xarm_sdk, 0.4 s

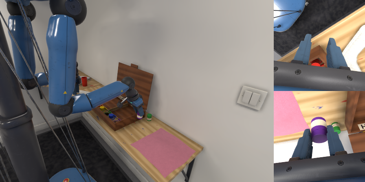R 403 -309 148, 39 -11 -91, 25 97 0, 33. L 333 265 126, 0 0 -100, 84 55 0, 34. Base. Camera -229 -745 627, 74 54 -40, 61 -79 5
right.set_servo_cartesian([402.7, -308.6, 147.7, -179.8, 24.1, 165.6])
right.set_gripper_position(296)
left.set_servo_cartesian([332.9, 265.2, 125.7, -180.0, -0.1, 123.2])
left.set_gripper_position(309)
base.move(0.0, 0.0, 0.0)

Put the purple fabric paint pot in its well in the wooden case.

right.set_servo_cartesian([361.4, -192.2, 143.5, -180.0, 24.2, 167.7])
right.set_gripper_position(226)
left.set_servo_cartesian([332.9, 264.9, 125.8, -180.0, 0.0, 123.2])
